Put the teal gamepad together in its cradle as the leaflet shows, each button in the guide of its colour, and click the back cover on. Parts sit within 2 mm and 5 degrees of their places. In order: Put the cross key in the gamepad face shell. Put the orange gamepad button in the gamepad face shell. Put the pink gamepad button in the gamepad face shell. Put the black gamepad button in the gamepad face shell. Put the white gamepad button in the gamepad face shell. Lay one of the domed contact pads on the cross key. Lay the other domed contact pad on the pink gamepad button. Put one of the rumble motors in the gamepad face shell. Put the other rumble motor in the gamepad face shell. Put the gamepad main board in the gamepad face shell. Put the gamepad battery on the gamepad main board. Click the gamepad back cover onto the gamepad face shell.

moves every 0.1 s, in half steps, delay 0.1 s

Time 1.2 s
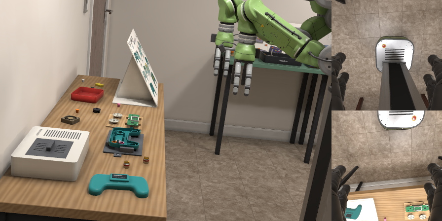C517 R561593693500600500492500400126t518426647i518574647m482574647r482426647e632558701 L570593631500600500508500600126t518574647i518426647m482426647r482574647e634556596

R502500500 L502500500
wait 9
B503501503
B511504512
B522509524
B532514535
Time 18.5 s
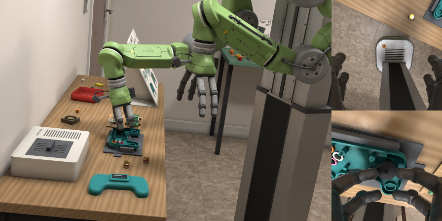C517 R477638620526597499477507597024t518480631i518520630m482516629r482484629e533566646 L529593563500600500461500592126t518574647i518426647m482426647r482574647e602556562

R502500505t500504498i500496499m500499500r500501500
R501500503
R499500497
R499500497499500502500
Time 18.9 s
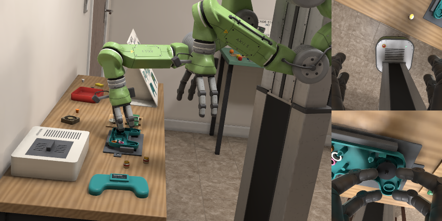C517 R477638620526597499477507597024t518481630i518520631m482515629r482485629e532566646 L529593563500600500461500592126t518574647i518426647m482426647r482574647e602556562

R500500500499500506500
R501502503498496508500
R502502501499494511500
R504502500501504512500
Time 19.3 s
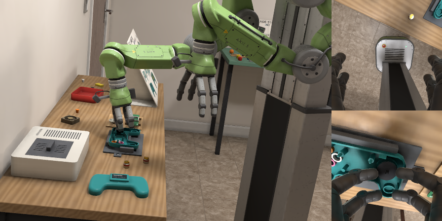C517 R477639620521598499474506596024t518481630i518521631m482515629r482485629e535567647 L529593563500600500461500592126t518574647i518426647m482426647r482574647e601556562

R505502498500514513500
R507502499500506513500
R506502501500494513500
R505500503498494513500
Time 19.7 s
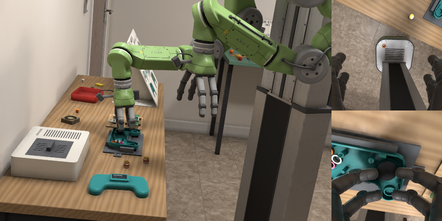C517 R477639620511599499477504597024t518481630i518521631m482515629r482485629e541568649 L529593563500600500461500592126t518574647i518426647m482426647r482574647e601556562

R504500502499500511500
hold
R503500499
hold
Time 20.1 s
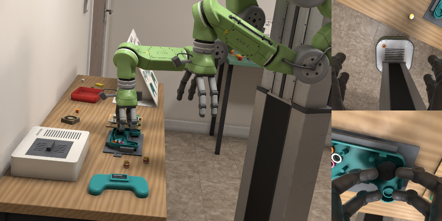C517 R477640620506600499477503597024t518481630i518521631m482515629r482485629e544569650 L529593563500600500461500592126t518574647i518426647m482426647r482574647e601556562

hold
hold
Rt500502499
Rt500501500i500498500
Rt500499500i500501500m500501500r500499500
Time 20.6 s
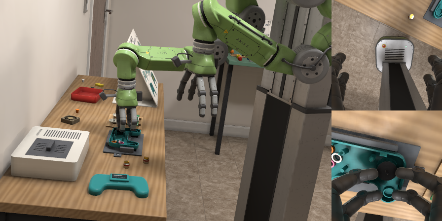C517 R478640620507600499477503597024t518481631i518520631m482515629r482485629e544569650 L529593563500600500461500592126t518574647i518426647m482426647r482574647e601556562

Rt500498500i500502500m500502500r500498500
Rt500497500i500503500m500503500r500497500
Rt500497500m500505501r500495501
Ri500501500m500505502r500495502
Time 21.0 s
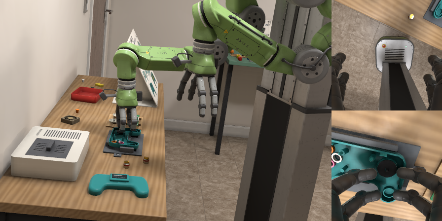C517 R478640620507600499477503597029t518478631i518523631m482518629r482482629e544569650 L529593563500600500461500592126t518574647i518426647m482426647r482574647e601556562

hold
Rm500503501r500497501
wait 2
Rt500501500
hold
R500498500
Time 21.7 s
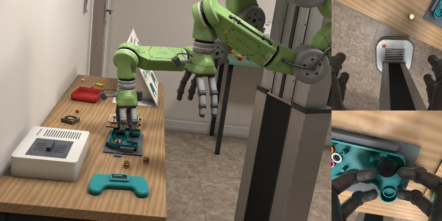C517 R478640620507600499477503597030t518478631i518523631m482522631r482478631e544569650 L529593563500600500461500592126t518574647i518426647m482426647r482574647e602556562

R498490504
R496482507500502500500
R487474518500508500500
R473470531502514501500t500503500i500496499m500497500r500503500
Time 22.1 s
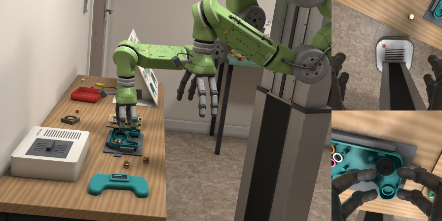C517 R476636622507600498479503598029t518478631i518523631m482523631r482477631e544568650 L529593563500600500461500592126t518574647i518426647m482426647r482574647e601556562

R457478550502520501500t500505500i500494499m500495500r500505500
R446490562500526500500m500495500r500505500
R433498576501532498500t500501500i500499500m500499500r500501500
R425500583503536499500t500500499i500497499m500497499r500503499
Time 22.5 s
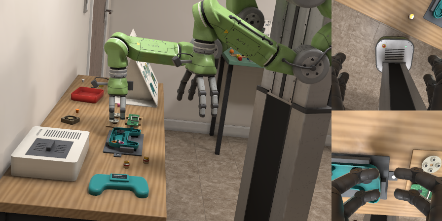C517 R465634634507600497497503600020t518482631i518518630m482518631r482482631e536567650 L529593563500600500461500592126t518574647i518426647m482426647r482574647e602556562

R420498587504538500500t500499500i500499500m500498500r500502500
R420498587504538502500i500498499m500498499r500502499
R422498588502536501500t500502499i500496498m500496498r500504498
R422498588502536501500t500501500i500499500m500499500r500501500
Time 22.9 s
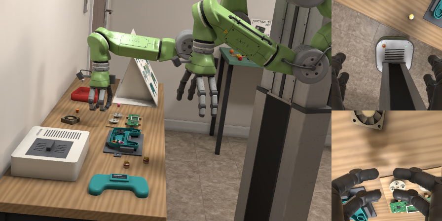C517 R448634653507600496525502597018t518482630i518516629m482516630r482484630e520565654 L529593563500600500461500592126t518574647i518426647m482426647r482574647e602556562

R426496581504534502500t500503499i500497499m500497499r500503499
R435498570504530502500t500501501i500502502m500502502r500498502
R450502555502524501500m500502501r500498501
R463506542502518501500
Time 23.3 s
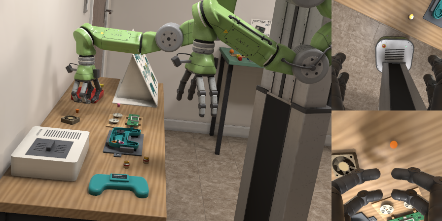C517 R434634669507600496546500589016t518484630i518516630m482515630r482485630e505561660 L529593563500600500461500592126t518574647i518426647m482426647r482574647e602556562

R478508522501512503500
R490508511501506503500
hold
R501500498
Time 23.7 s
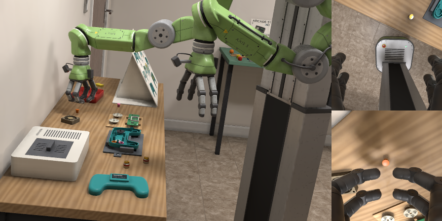C517 R430636672506600496551500586017t518484631i518516631m482516630r482484630e501560662 L529593563500600500461500592126t518574647i518426647m482426647r482574647e602556562

hold
hold
hold
hold
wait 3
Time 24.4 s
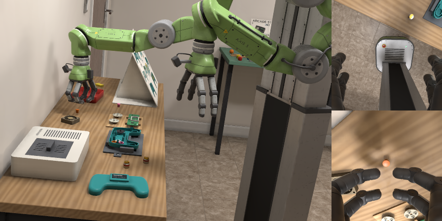C517 R430636672506600496550500586017t518484631i518516631m482516630r482484630e502561661 L529593563500600500461500592126t518574647i518426647m482426647r482574647e602556562

R504502497
R504508497
R504516497
R503522499
R503528499
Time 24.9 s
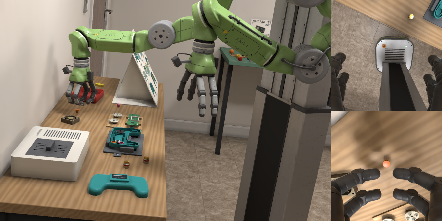C517 R430639672506600496551500586017t518484631i518516631m482517630r482484630e501561661 L529593563500600500461500592126t518574647i518426647m482426647r482574647e602556562

R502528501
R502520501
R502510501
R503502499
